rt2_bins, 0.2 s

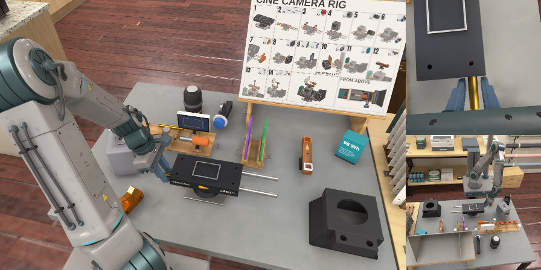R 392 57 78, 0 -40 -92, -100 0 0, 24. Base. Camera -112 -196 795, 68 18 -71, 23 -97 -2

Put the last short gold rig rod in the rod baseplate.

0 129 133 140 128 128 128 200 128 128 128
